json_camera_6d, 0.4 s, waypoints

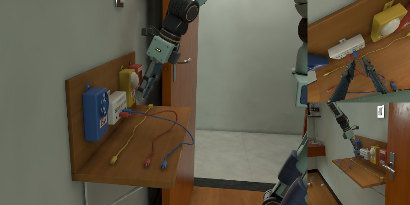R -35 -32 1035, -42 83 36, 35 -22 91, 29. Camera 368, 0 -97 -25
{"arm": {"position": [-0.035, -0.032, 1.035], "rotation": [-0.835, -0.513, 0.201, 0.353, -0.218, 0.910], "gripper": 0.029}}

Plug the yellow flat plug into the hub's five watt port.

{"arm": {"position": [-0.005, -0.056, 1.100], "rotation": [-0.681, -0.584, 0.442, 0.628, -0.155, 0.762], "gripper": 0.030}}
